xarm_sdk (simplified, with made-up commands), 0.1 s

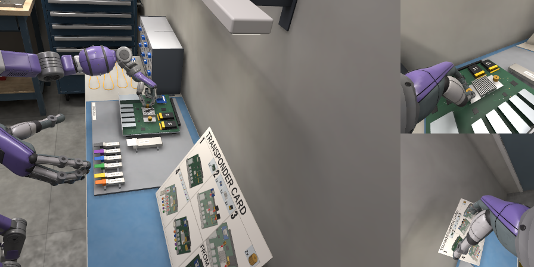R 421 -356 414, 86 43 -27, 35 -89 -30, 96, tips 15 -12 123, 21 106 124, 4 106 125, -13 107 122. L 660 299 50, -9 -44 -89, -98 21 0, 0, tips 23 -38 122, 16 -60 123, 7 -45 63, -10 -43 56. Base. Camera 487 -845 815, 28 74 -61, 96 -27 11
right.set_servo_cartesian([420.9, -355.5, 414.0, -131.1, -66.2, -25.0])
right.set_gripper_position(850)
right.move_thumb(15.0, -12.0, 123.1)
right.move_index(21.1, 105.7, 124.2)
right.move_middle(3.9, 106.3, 125.3)
right.move_ring(-12.5, 106.7, 121.6)
left.set_servo_cartesian([659.8, 299.3, 50.3, 179.9, -27.0, -101.8])
left.set_gripper_position(0)
left.move_thumb(23.1, -38.1, 121.8)
left.move_index(15.9, -60.3, 122.6)
left.move_middle(6.7, -44.7, 62.8)
left.move_ring(-9.9, -43.2, 55.9)
base.move(0.0, 0.0, 0.0)

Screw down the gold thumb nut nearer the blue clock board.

right.set_servo_cartesian([421.3, -355.9, 413.7, -131.1, -66.2, -25.0])
left.set_servo_cartesian([661.8, 297.2, 52.7, 180.4, -27.0, -103.6])
left.move_thumb(24.3, -84.8, 85.9)
left.move_index(28.3, -11.4, 84.9)
left.move_middle(6.7, -44.7, 62.7)
left.move_ring(-9.8, -43.2, 55.9)
base.move(0.0, -0.2, -0.1)
